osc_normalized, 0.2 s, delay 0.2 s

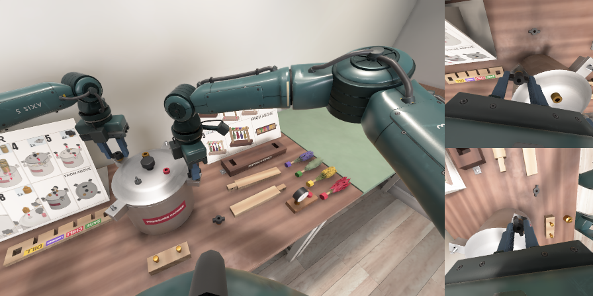R 453 57 191, 0 1 -100, -92 -40 0, 20. L 539 297 193, 0 -1 -100, 10 -99 1, 38. Base. Camera 113 -4 569, 76 -4 -65, -6 -100 0

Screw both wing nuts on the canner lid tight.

[0.003, 0.001, 0.000, 0.012, 0.000, 0.330, 0.12, 0.000, 0.000, 0.000, 0.001, 0.001, 0.288, 0.12, 0.000, 0.000, 0.000]
